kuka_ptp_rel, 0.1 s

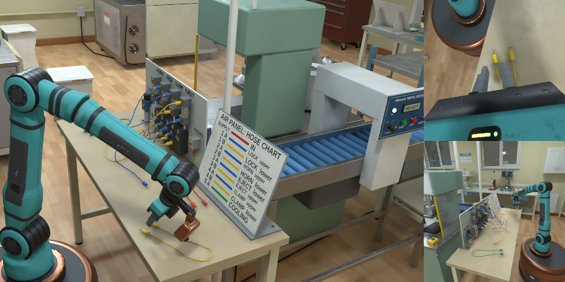R joints 66 5 111 6 93 12, 291 -454 72, -10 49 -87, 98 18 -1, 26. Camera -533 -1411 984, 68 59 -44, 68 -73 5

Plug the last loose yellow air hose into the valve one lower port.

PTP_REL {A1 0.08, A2 0.01, A3 0.03, A4 0.19, A5 -0.06, A6 -0.10}
